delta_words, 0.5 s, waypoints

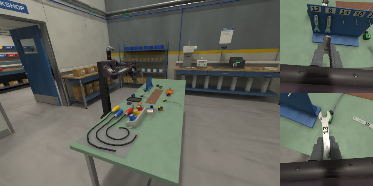R -44 500 1829, 57 82 0, 0 0 -100, 13. L 24 425 2096, 65 69 -32, -44 0 -90, 13. Base. Camera 652, -1 35 94, 100 4 0

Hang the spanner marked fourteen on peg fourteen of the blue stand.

R right 0 tipaway 0 close 13 L right 32 down 78 near 76 cw 1 close 13 B499500500
